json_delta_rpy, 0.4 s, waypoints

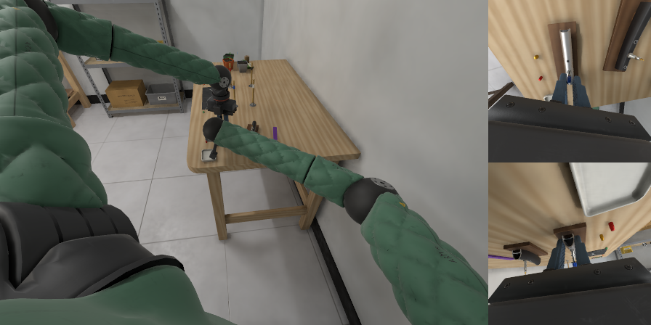R 685 541 29, 59 36 -72, -53 85 -1, 19. L 712 557 79, 1 0 -100, 23 -97 0, 14. Camera 130 56 600, 59 40 -70, 56 -83 0

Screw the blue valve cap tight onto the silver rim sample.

{"right": {"position": {"x": -0.4, "y": -0.2, "z": -1.8}, "rotation": {"roll": -0.1, "pitch": 0.1, "yaw": -0.3}, "grip": 0.00}, "left": {"position": {"x": -0.4, "y": -0.4, "z": -0.7}, "rotation": {"roll": -0.1, "pitch": 0.1, "yaw": 52.6}}}
